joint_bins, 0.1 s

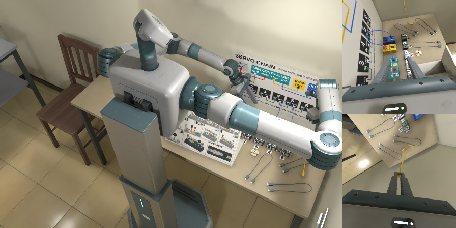R joints 77 97 -84 115 80 -95 -33, 342 -654 355, -15 -20 -97, 78 -63 1, 11. L joints 70 -2 -99 84 73 -45 -2, 513 -287 211, 0 -58 -82, -100 0 0, 59. Torso joints 925. Base. Camera -666 -628 1528, 52 40 -75, 53 -84 -8

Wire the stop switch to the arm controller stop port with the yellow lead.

137 130 131 130 137 125 120 0 128 128 128 128 128 128 128 117 128 128 128 128
